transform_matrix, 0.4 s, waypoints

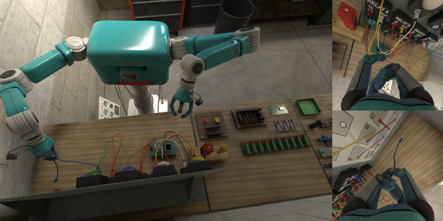R 600 -280 1130, 40 0 -92, -92 -1 -40, 0, tips 0 22 80, 5 0 121, 0 -7 98, -6 0 122. L 424 249 1194, 58 -17 -80, 76 -24 60, 0, tips 0 -22 80, 15 0 123, 0 7 98, -15 0 123. Base. Camera 712 187 1860, -42 1 -91, 0 100 1
right matrix: 0.009 -0.916 0.400 0.600 -1.000 -0.011 -0.002 -0.280 0.006 -0.400 -0.916 1.130; gripper: 0.000; thumb: 0.000 0.022 0.080; index: 0.005 0.000 0.121; middle: 0.000 -0.007 0.098; ring: -0.006 0.000 0.122
left matrix: 0.296 0.762 0.576 0.424 0.955 -0.239 -0.175 0.249 0.005 0.602 -0.798 1.194; gripper: 0.000; thumb: 0.000 -0.022 0.080; index: 0.015 0.000 0.123; middle: 0.000 0.007 0.098; ring: -0.015 0.000 0.123
base: 0.000 0.000 0.000

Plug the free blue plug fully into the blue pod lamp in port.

right matrix: 0.041 -0.925 0.379 0.598 -0.999 -0.040 0.011 -0.272 0.005 -0.379 -0.925 1.152; thumb: 0.000 0.024 0.085; index: 0.002 0.000 0.120; middle: 0.000 -0.017 0.087; ring: -0.003 0.000 0.120
left matrix: 0.293 0.763 0.576 0.423 0.956 -0.237 -0.172 0.249 0.005 0.601 -0.799 1.194; thumb: 0.000 -0.023 0.085; middle: 0.000 0.017 0.087
